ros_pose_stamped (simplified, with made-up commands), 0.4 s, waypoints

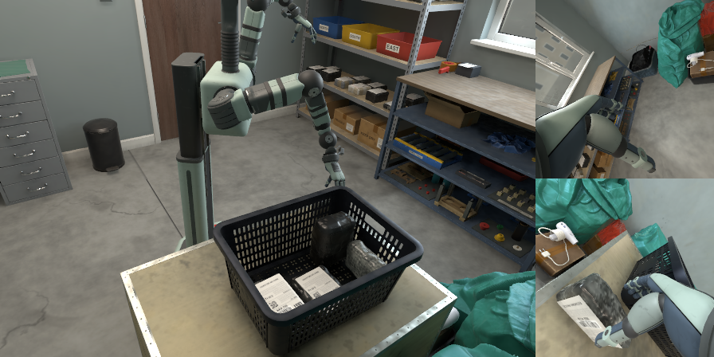R 483 -150 127, -12 -7 -99, 52 -85 0, 81, tips 13 -8 104, 17 87 105, 3 87 105, -10 87 102. L 324 433 558, 0 0 -100, -100 0 0, 81, tips 13 10 103, 18 -89 104, 3 -89 105, -11 -90 102. Base. Camera 284 -1326 927, -5 84 -55, 100 8 4
right_pose: {position: {x: 0.4825, y: -0.1503, z: 0.1266}, orientation: {x: 0.961, y: 0.270, z: -0.065, w: 0.017}}
right_gripper: {position: 0.0806}
right_thumb: {thumb_x: 0.0130, thumb_y: -0.0075, thumb_z: 0.1039}
right_index: {index_x: 0.0173, index_y: 0.0867, index_z: 0.1046}
right_middle: {middle_x: 0.0035, middle_y: 0.0867, middle_z: 0.1053}
right_ring: {ring_x: -0.0104, ring_y: 0.0872, ring_z: 0.1024}
left_pose: {position: {x: 0.3238, y: 0.4328, z: 0.5585}, orientation: {x: 0.707, y: -0.707, z: 0.000, w: 0.001}}
left_gripper: {position: 0.0806}
left_thumb: {thumb_x: 0.0126, thumb_y: 0.0103, thumb_z: 0.1033}
left_index: {index_x: 0.0177, index_y: -0.0890, index_z: 0.1043}
left_middle: {middle_x: 0.0033, middle_y: -0.0895, middle_z: 0.1053}
left_ring: {ring_x: -0.0106, ring_y: -0.0901, ring_z: 0.1021}
base: {forward: 0.0000, left: 0.0000, turn_left: 0.000}

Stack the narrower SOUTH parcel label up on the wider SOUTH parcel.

right_pose: {position: {x: 0.4822, y: -0.1533, z: 0.0816}, orientation: {x: 0.961, y: 0.270, z: -0.065, w: 0.017}}
right_thumb: {thumb_x: 0.0129, thumb_y: -0.0076, thumb_z: 0.1039}
right_index: {index_x: 0.0173, index_y: 0.0872, index_z: 0.1049}
right_middle: {middle_x: 0.0035, middle_y: 0.0858, middle_z: 0.1057}
right_ring: {ring_x: -0.0105, ring_y: 0.0877, ring_z: 0.1024}
left_pose: {position: {x: 0.3239, y: 0.4329, z: 0.5584}, orientation: {x: 0.707, y: -0.707, z: -0.001, w: 0.001}}
